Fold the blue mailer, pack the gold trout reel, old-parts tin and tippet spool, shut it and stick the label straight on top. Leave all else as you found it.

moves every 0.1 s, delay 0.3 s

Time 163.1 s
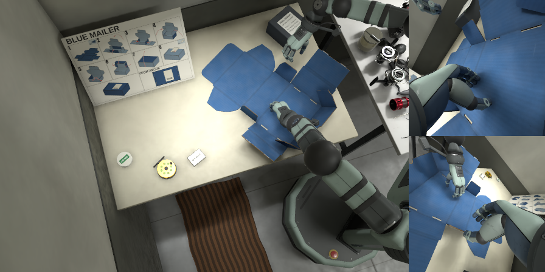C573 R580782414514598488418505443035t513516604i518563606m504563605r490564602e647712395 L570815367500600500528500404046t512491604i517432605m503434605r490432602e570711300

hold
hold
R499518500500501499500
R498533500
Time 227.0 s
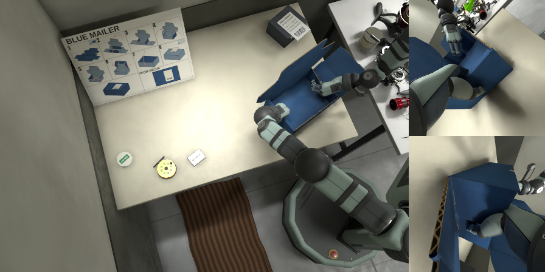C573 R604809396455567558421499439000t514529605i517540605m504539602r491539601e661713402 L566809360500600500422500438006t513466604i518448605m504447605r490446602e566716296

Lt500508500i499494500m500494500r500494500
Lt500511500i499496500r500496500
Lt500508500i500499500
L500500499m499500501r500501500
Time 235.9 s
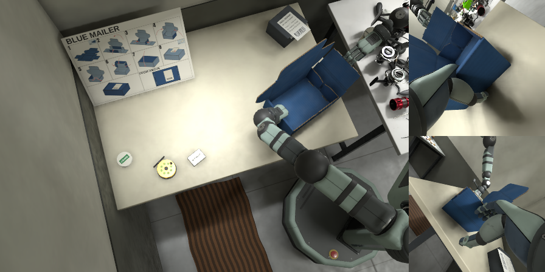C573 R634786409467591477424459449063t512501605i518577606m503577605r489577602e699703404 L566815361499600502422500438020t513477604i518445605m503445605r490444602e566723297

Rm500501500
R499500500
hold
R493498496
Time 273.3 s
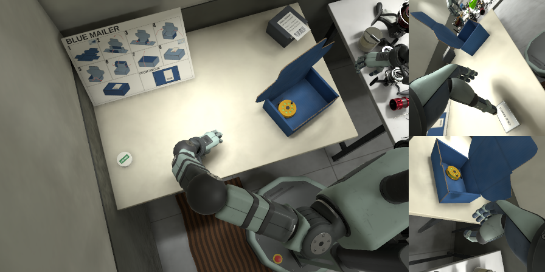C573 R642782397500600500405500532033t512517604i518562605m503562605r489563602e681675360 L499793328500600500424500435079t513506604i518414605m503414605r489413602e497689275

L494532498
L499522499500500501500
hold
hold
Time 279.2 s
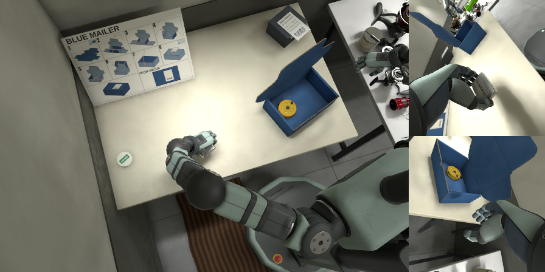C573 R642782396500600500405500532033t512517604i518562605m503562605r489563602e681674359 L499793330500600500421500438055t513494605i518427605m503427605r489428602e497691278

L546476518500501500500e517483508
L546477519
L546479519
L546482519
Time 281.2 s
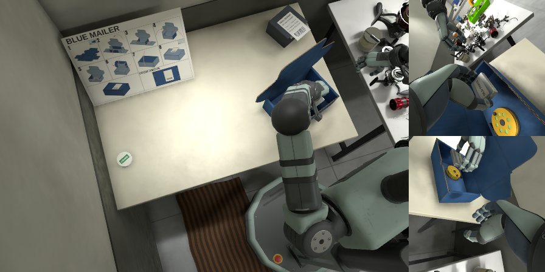C573 R642783397500600500405500532033t512517604i518562605m503562605r489563602e681674359 L596788371499600500419499441055t512494604i518427605m504427605r489428602e546688319

hold
hold
L498512499e496513505
L498526498t501478498e490527509
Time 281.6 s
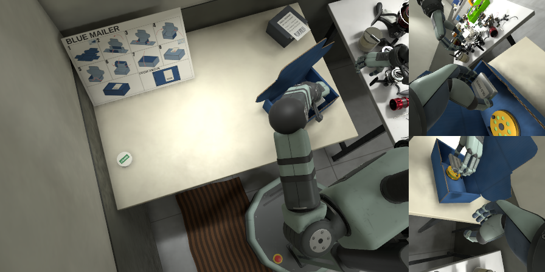C573 R642782396500600500405500531033t512517604i518562605m503562605r489563602e681674359 L597790372500600500419500441055t512494604i518427605m504427605r489428602e546690320

L498533498
L499533498
L500533498500500500500e496533508
L500531498e493534506
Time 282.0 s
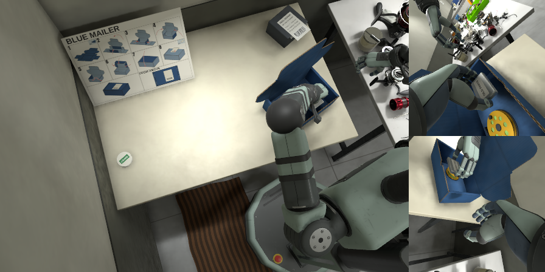C573 R642782397500600500405500532033t512517604i518562605m503562605r489563602e681674359 L597795371500600500419500441055t512494604i518427605m504427605r489428602e544695322

L499519498
hold
L500499499
Lt502478497
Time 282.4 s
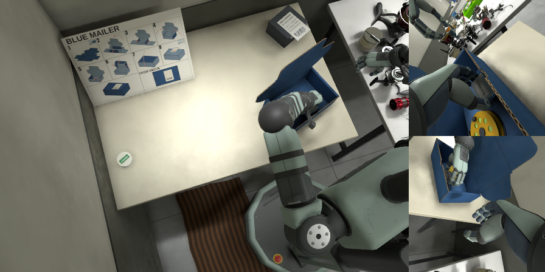C573 R642783397500600500405500532033t512517604i518562605m503562605r489563602e681674359 L597809371500600500419500441055t512494605i518427605m504427605r489428602e542708325

L500499499
L499501499
L499503499
L500505498
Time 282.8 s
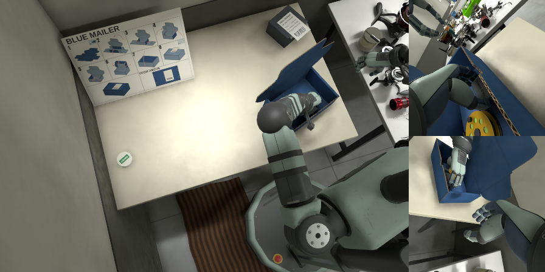C573 R642782397500600500405500531033t512517604i518562605m503562605r489563602e681674359 L597811371500600500419500441055t512494605i518427605m504427605r489428602e542710325

L500505498
L500504499
L500504499
L500504499
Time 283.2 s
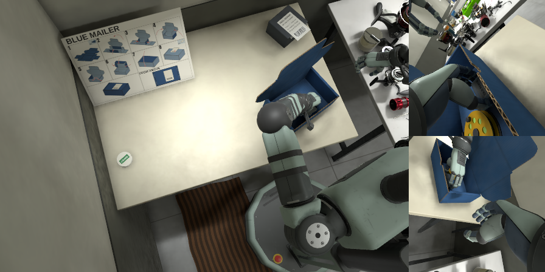C573 R642783397500600500405500532033t512517604i518562605m503562605r489563602e681674359 L597812371500600500419500441055t513494604i518427605m504427605r489428602e542711325

L500504499
L500504498
L500499499
L499499498
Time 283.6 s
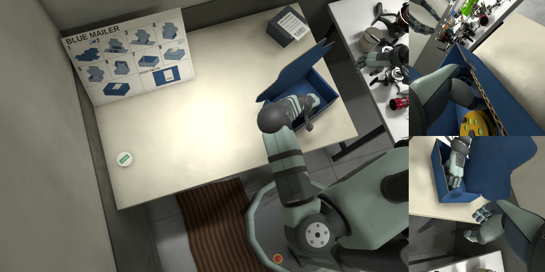C573 R642783397500600500405500532033t512517604i518562605m503562605r489563602e681674359 L597815371500600500419500441055t513494604i518427605m504427605r489428602e542713326

hold
hold
hold
hold
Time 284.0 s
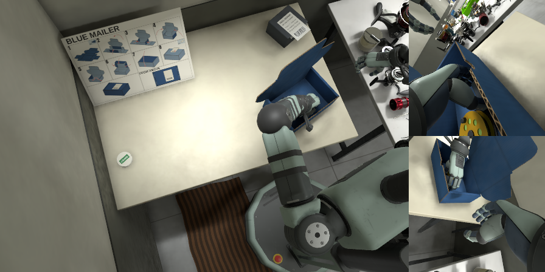C573 R642783397500600500405500531033t512517604i518562605m503562605r489563602e681674360 L597815372500600500419500441055t514494604i518427605m504427605r489428602e542713326

Lt500480498i499510500m500506499
Lt500491500i500505500m500503500r500501500
Lt500501500i501500500m500500501r500499500
Li500499500m500499500
Lr500499500
Lt500499500i500499500m500498500r500498500
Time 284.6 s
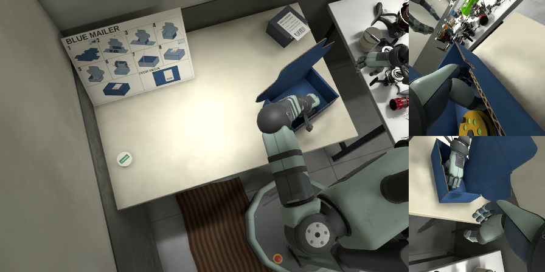C573 R642782397500600500405500532033t512517604i518562605m503562605r489563602e681674359 L597815371500600500419500441056t514495604i518427605m504427605r489428602e542713326

Lt500501500i500498500m500498500r500498500
Lt500506500i500494500m500493500r500494500
Lt500508500i500493500m500490500r500492500
Lt499505500m500490500
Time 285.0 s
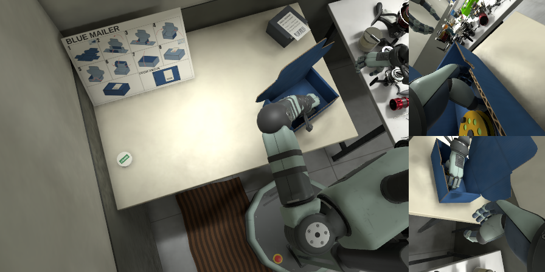C573 R642783397500600500405500532033t512517604i518562605m503562605r489563602e681674359 L596815371500600500419500441059t514497604i518425605m504426605r489426602e542713326

Li500498500m500493500
hold
Lm500502500
Lm500504500
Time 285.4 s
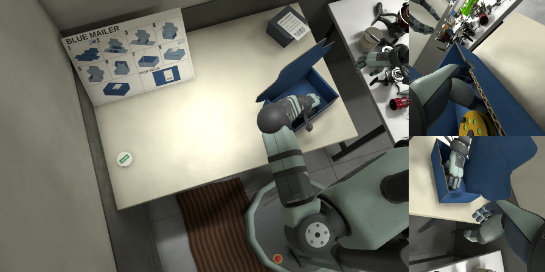C573 R642783397500600500405500532033t512517604i518562605m503562605r489563602e681674359 L597815371500600500419500441075t513504604i518418605m504415605r489419602e542713326

hold
hold
hold
hold
L499499498
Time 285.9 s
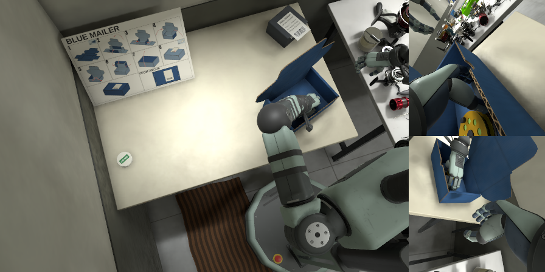C573 R642783397500600500405500532033t512517604i518562605m503562605r489563602e681674359 L597815371500600500419500441074t513504604i518418605m504417605r489418602e542713326

Lm499501500
hold
Lm500501500
hold
L500493498t500502500i499498500m500498500r500497500
L500473498
L500453499t500502500
L500445499m500499500
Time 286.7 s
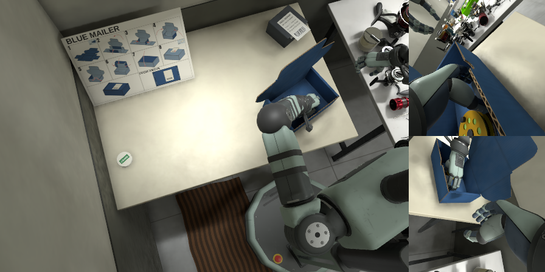C573 R642783397500600500405500532033t512517604i518562605m503562605r489563602e681674359 L596815371500600500419500441073t513504604i518418605m503418605r489418602e542713326

L498448496
L489460491500497500500
L478473484500493500500
L465486477500489500500e471483479
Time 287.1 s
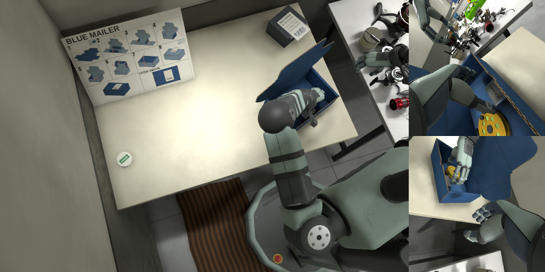C573 R642783397500600500405500531033t512517604i518562605m503562605r489563602e681674359 L596799371500600500419500441078t512506604i517416605m503416605r489415602e541699323

L457496471500487499500e466488477
L454500469500486499500e467491476
L455500469500486500500e469491474
L456500470499486500500e470493472
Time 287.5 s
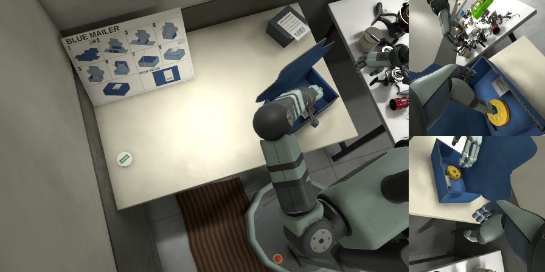C573 R642783397500600500405500531033t512517604i518562605m503562605r489563602e681674359 L588786365500600500425500434078t512506604i517416605m503416605r489415602e533687314

L455500470499486500500e471495470
L454499472500486500500e471496467
L453500475500486500500e473498466
L451500480500486501500e476500465
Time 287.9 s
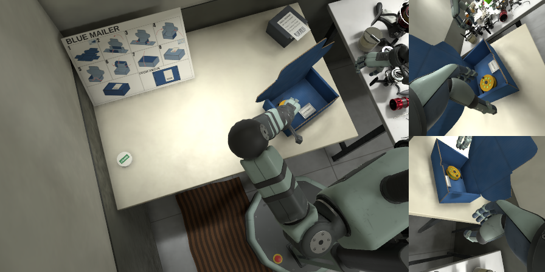C573 R642783396500600500405500531033t512517604i518562605m503562605r489563602e681674360 L568786353500600500441500419078t512506604i517416605m503416605r489415602e519683303

L449500484500486501500
L448500487500486500500
L448499490500486500500
L447500491499486500500
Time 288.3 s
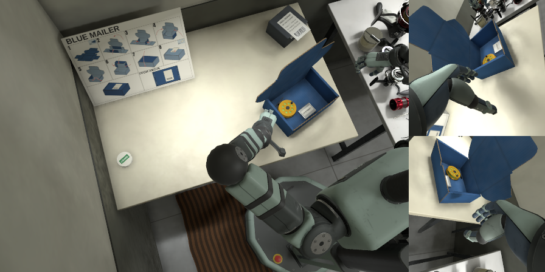C573 R642783396500600500405500531033t512517604i518562605m503562605r489563602e681675360 L547786343500600500459500409078t512506604i517416605m503416605r489415602e507682288

L447500492499486500500
L447500492500485500500
L447499492500485501500
L447499492500486501500
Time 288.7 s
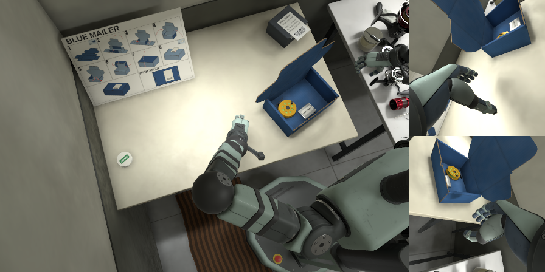C573 R642782396500600500405500532033t512517604i518562605m503562605r489563602e681675359 L525786339500600500479500402078t512506604i517416605m503416605r489415602e500683273

L448500491500486500500
L447500492500486500500e493509486
L447500492500486500500
L447500492500486500500
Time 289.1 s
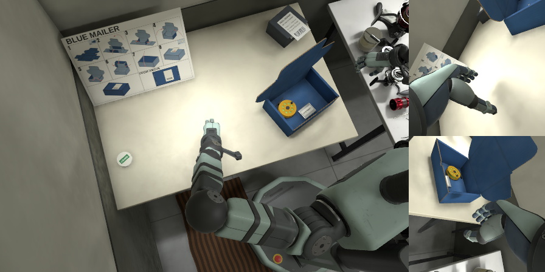C573 R641782396500600500405500532033t512517604i518562605m503562605r489563602e681675359 L502786336500600500501500400078t512506604i517416605m503416605r489415602e497685264

L448499492500486501500
L448499492500486501500
L448499492500485500500
L447499492500485500500
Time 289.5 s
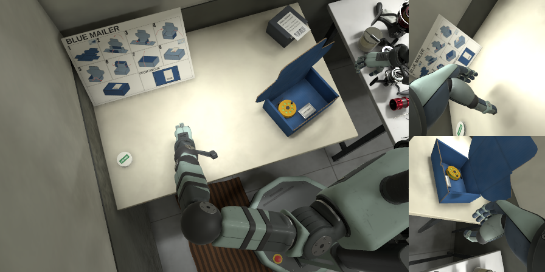C573 R641782396500600500405500531033t512517604i518562605m503562605r489563602e681674360 L478786333501600500522500402078t512506604i517416605m503416605r489415602e494689259

L447499492500486501500
L448499492500486501500
L448499492500486501500
L449500492500486501500
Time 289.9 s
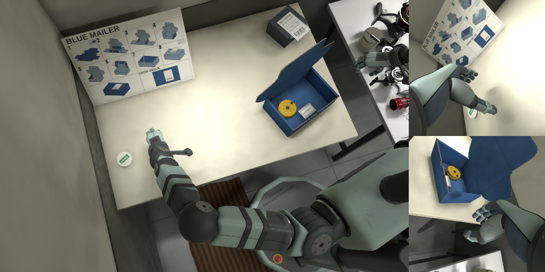C573 R641782396500600500405500532033t512517604i518562605m503562605r489563602e681674360 L455786330501600500542499409078t512506604i517416605m503416605r489415602e492693260

L452503493500487501500
L462510494500489500500
L473518496501492501500
L485526497501496501500
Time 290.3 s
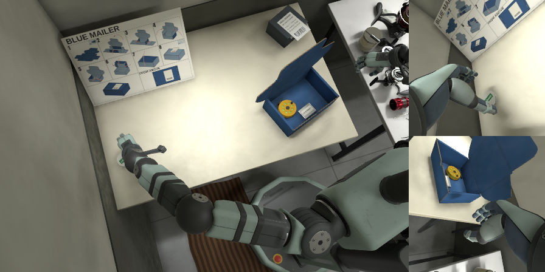C573 R641782396500600500405500532033t512517604i518562605m503562605r489563602e681674360 L433786327500600500560499420078t512506604i517416605m503416605r489415602e491700266

L494533497
L498537499
L500533499500500501500
L502519499
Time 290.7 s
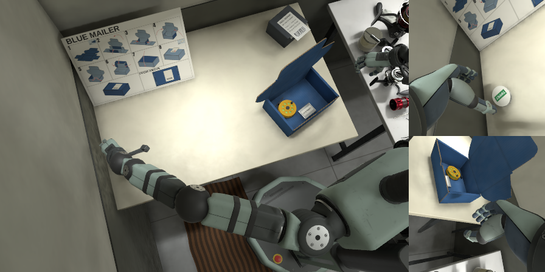C573 R641782396500600500405500532033t512517604i518562605m503562605r489563602e681674359 L420794326501600500569499428078t512506604i517416605m503416605r489415602e489713272

hold
hold
L501498499
hold
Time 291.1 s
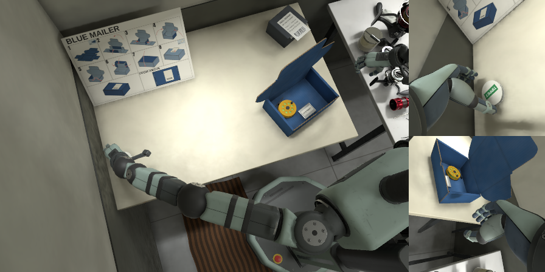C573 R641782396500600500405500532033t512517604i518562605m503562605r489563602e681674359 L419808326500600500569500428078t512506604i517416605m503416605r489415602e490725275

hold
hold
hold
L502498500
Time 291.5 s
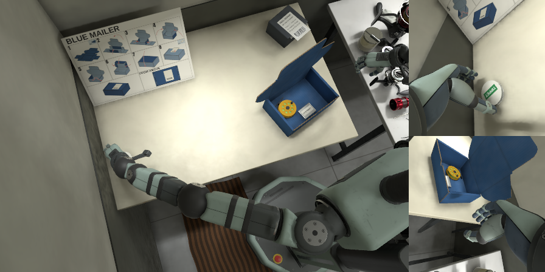C573 R641782396500600500405500532033t512517604i518562605m503562605r489563602e681674359 L419808326500600500569500428078t512506604i517416605m503416605r489415602e490725275

hold
hold
hold
L502499499
L502501498
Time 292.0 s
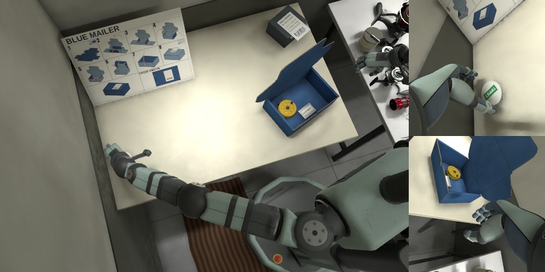C573 R641782396500600500405500532033t512517604i518562605m503562605r489563602e681674359 L419808326500600500569500428078t512506604i517416605m503416605r489415602e490725275

L502503497
L502505498
L503505498500499500500
L502505498
L502504498
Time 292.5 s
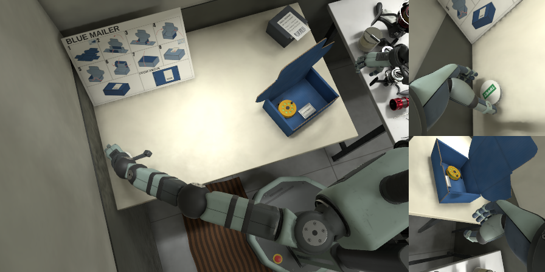C573 R641782396500600500405500532033t512517604i518562605m503562605r489563602e681674359 L420809325500600500569500428078t512506604i517416605m503416605r489415602e490725275

L502504499
L501504499
L501504499
L501504500
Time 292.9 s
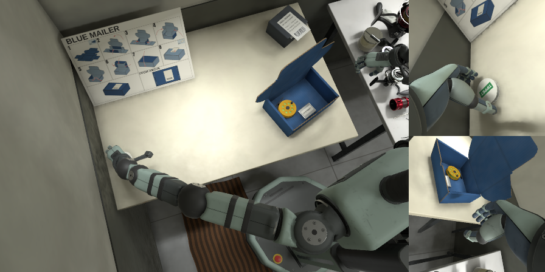C573 R641782396500600500405500532033t512517604i518562605m503562605r489563602e681674359 L420811325500600500570500429078t512506604i517416605m503416605r489415602e490726275

L501504500
L501504499
L502504499
L502504499
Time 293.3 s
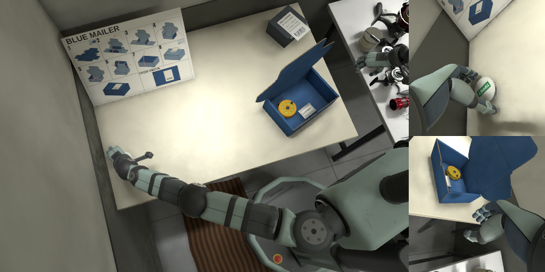C573 R641782396500600500405500532033t512517604i518562605m503562605r489563602e681674359 L420814325500600500570500429078t512506604i517416605m503416605r489415602e490729276

L501504499
L501504499
hold
L502499499
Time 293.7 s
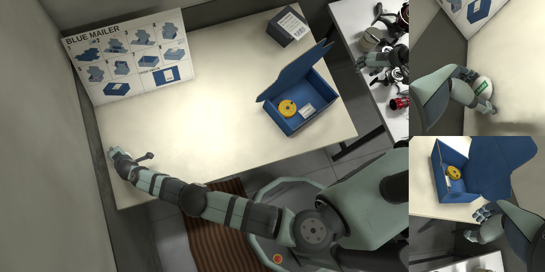C573 R641782396500600500405500532033t512517604i518562605m503562605r489563602e681674359 L420816325500600500570500429078t512506604i517416605m503416605r489415602e490731276

hold
hold
hold
hold
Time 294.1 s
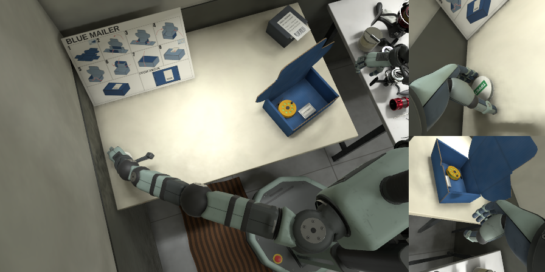C573 R641782396500600500405500532033t512517604i518562605m503562605r489563602e681674360 L420816325500600500570500429078t512506604i517416605m503415605r489415602e491732276

hold
Lt500496500i500503500m500504500r500504500
Lt500493500i500506500m500507500r500507500
L501499499t500490500i500509500m500510500r500510500
Lt500490500i500510500m500511500r500510500
Lt500489500i500510500m500512500r500511500
Lt500489500i500511500m500512500r500511500
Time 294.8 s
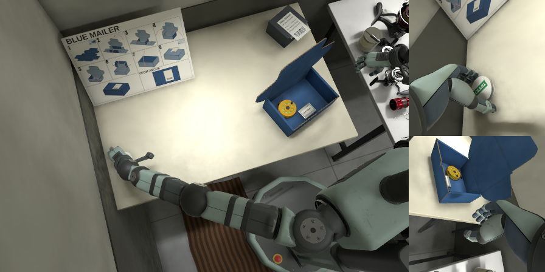C573 R641782396500600500405500532033t512517604i518562605m503562605r489563602e681674359 L420816325500600500570500429071t513502605i517419606m503418605r489419602e491732276

Lt500497500i501500500m500499500r500503500
Lt500489500i500503500m500499500
Lt501480497i500508499m500501499
Lt501479497i500511499m500505499
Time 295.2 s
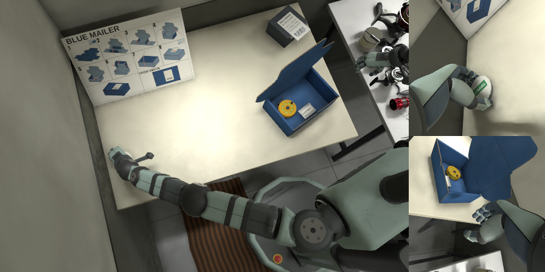C573 R641782396500600500405500532033t512517604i518562605m503562605r489563602e681674359 L420816325500600500570500429051t513493605i517429606m503430605r489433602e491732276

Lt502479497i500514499m500509499
L501499499i499516499m500510499r500503500
hold
hold
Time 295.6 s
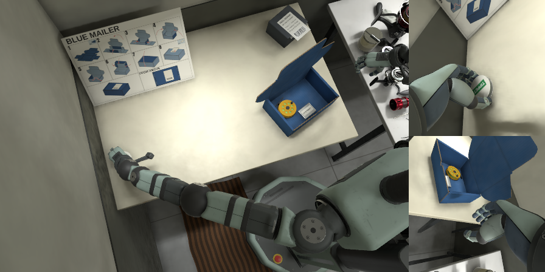C573 R641782396500600500405500532033t512517604i518562605m503562605r489563602e681674360 L420816325500600500570500429049t513490604i518428605m503428605r489432602e491732276

Lt501478496i500514498m501508499r500503500
hold
hold
L502500498
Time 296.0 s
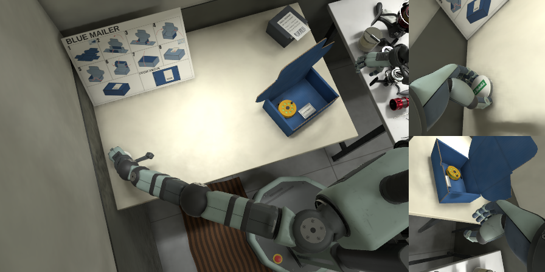C573 R641782396500600500405500532033t512517604i518562605m503562605r489563602e681674360 L420816325500600500570500429049t513491605i517429606m503430605r489434602e491732276

hold
hold
hold
L501485499
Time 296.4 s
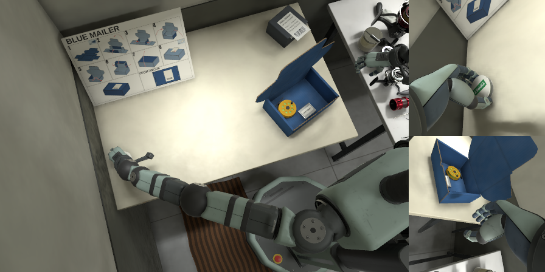C573 R641782396500600500405500532033t512517604i518562605m503562605r489563602e681674359 L420816325500600500570500429048t513491604i518430605m503429605r489435602e491732276

L501470499
L501455500
L504450499
L510452500500501500500
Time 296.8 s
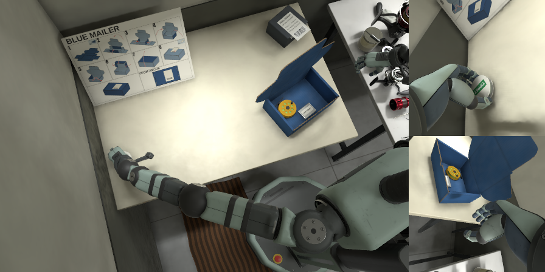C573 R641782396500600500405500532033t512517604i518562605m503562605r489563602e681674359 L420812325500600500570500429048t513491604i518430605m503429605r489435602e490730276

L518461502500502500500
L530473504500505499500
L541484505500508499500
L548492506500510500500
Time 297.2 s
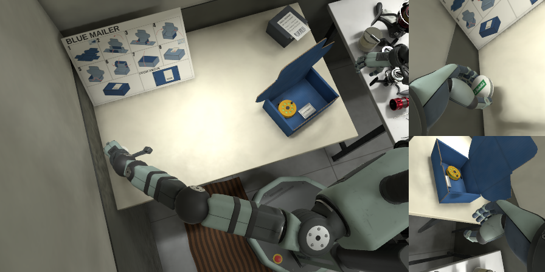C573 R641782396500600500405500532033t512517604i518562605m503562605r489563602e681674359 L423793325500600500569500428048t513491604i518430605m503430605r489435602e489711271

L553496507500510500500t500478497i499514499r501503499
L555498507500510500500e505484490
L554498507500510499500e505486492
L554498507500509499500e505487496
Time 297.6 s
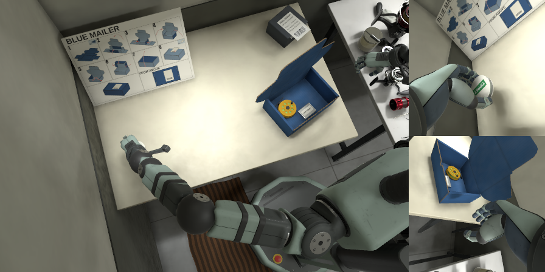C573 R641782396500600500405500532033t512517604i518562605m503562605r489563602e681674360 L440787327500600500560500420048t513491604i518430605m503430605r489435602e491697265

L554498507500509500500e506487499
L555498507500510500500e506489502
L554498506499510499500e506490505
L554497507500510499500
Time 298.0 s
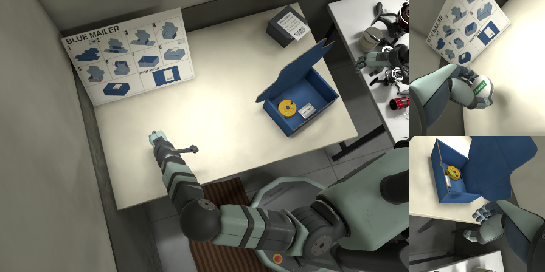C573 R641782396500600500405500531033t512517604i518562605m503562605r489563602e681674360 L464786331500600500549500413049t513491605i518430605m503430605r490435602e494690261

L554498507500510500500
L554498507500510500500
L554498507500509500500
L554498506500509499500
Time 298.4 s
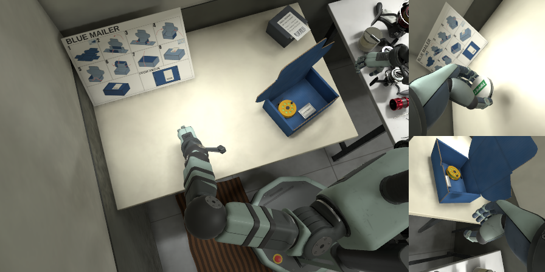C573 R641782396500600500405500532033t512517604i518562605m503562605r489563602e681674359 L487785334500600500535500406049t513491605i518430605m503430605r490435602e497685262

L554498506500510499500
L553498506500510500500
L553498507500510500500
L553498507500510499500e517495531
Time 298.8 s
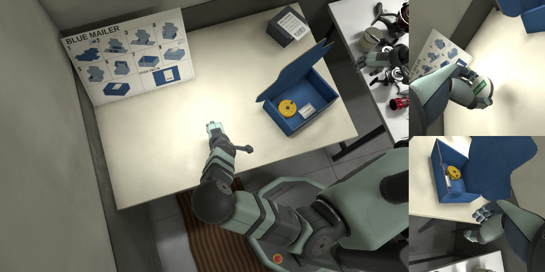C573 R642782397500600500405500532033t512517604i518562605m503562605r489563602e681674359 L510785336500600500522500402049t513491605i518430605m503430605r490435602e500681270

L553498507500509499500e521496533
L552498510501509500500e527495535
L550498513501510500500e531496535
L546498520500510500500e532498533
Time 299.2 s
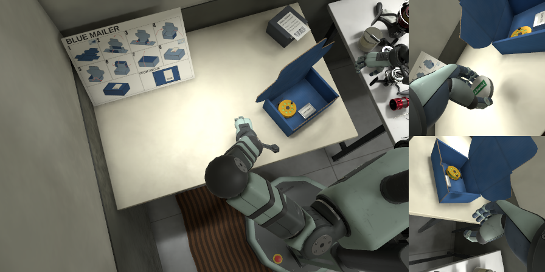C573 R642782397500600500405500532033t512517604i518562605m503562605r489563602e681674360 L534784340500600499507499400049t513491605i518430605m503430605r490435602e508677282

L543498526500510500500e531501530
L541499531500509499500e528505527
L538499535500509499500e526508525
L537499537501510500500e525510524
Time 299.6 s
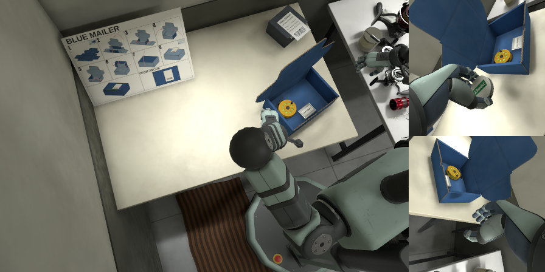C573 R642782397500600500405500532033t512517604i518562605m503562605r489563602e681674360 L555784347500600500492500400049t513491605i518430605m503430605r490435602e521675297

L537499537501510500500e525512522
L537499537501510500500e525514521
L536498538501510500500e525516520
L536499537500509500500e525517519
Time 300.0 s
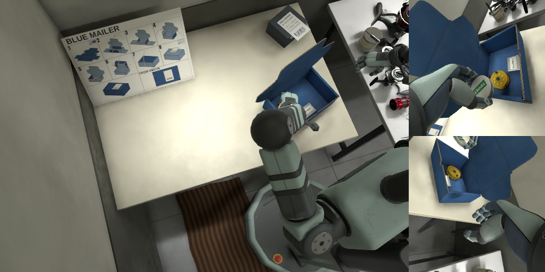C573 R642782397500600500405500532033t512517604i518562605m503562605r489563602e681674360 L572784363500600500478500402049t513491605i518430605m503430605r490435602e533678308

L534501535500509500500e524521519
L526510527501507500500e513528518
L517518517501504499500e502533516
L507514507e498523509
